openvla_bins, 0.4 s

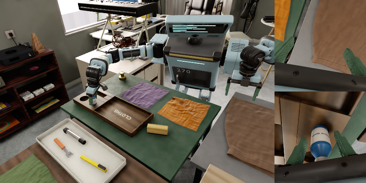R -286 56 1194, -15 80 58, -19 55 -81, 60. L 507 18 908, 6 83 55, 90 20 -39, 110. Base. Camera 755, -6 -83 -55

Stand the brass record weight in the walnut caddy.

130 100 109 128 128 128 138 128 128 128 128 128 128 255 128 128 128
